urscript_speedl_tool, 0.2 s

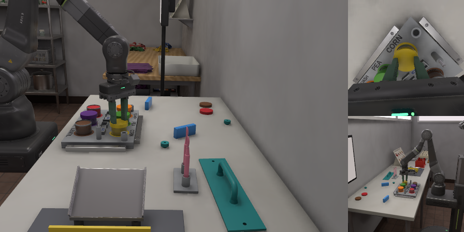R -169 332 905, 1 100 0, -65 0 -76, 34. Base. Camera 1268, 1 33 94, 100 -4 0

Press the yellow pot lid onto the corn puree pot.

speedl(in_tool([-0.002, 0.002, 0.022, 0.00, 0.00, 0.00]), a=5)
rq_move(177)
set_base([0.000, 0.000, 0.00])
